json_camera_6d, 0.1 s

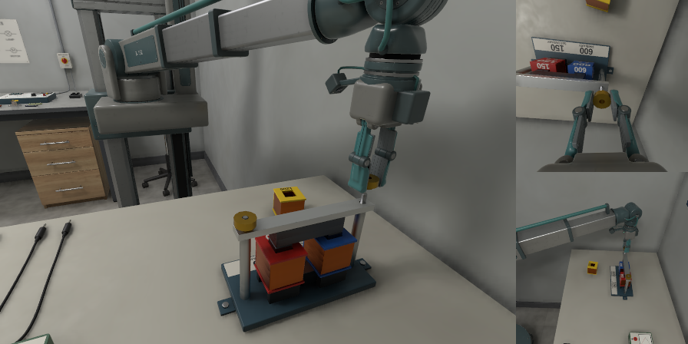R 160 8 393, -2 90 43, 87 -19 45, 27. Camera 349, 2 -91 -42
{"arm": {"position": [0.160, 0.008, 0.393], "rotation": [-0.489, -0.379, 0.786, 0.872, -0.195, 0.448], "gripper": 0.027}}

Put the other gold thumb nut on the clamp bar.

{"arm": {"position": [0.160, 0.014, 0.396], "rotation": [-0.489, -0.383, 0.784, 0.872, -0.188, 0.452], "gripper": 0.000}}
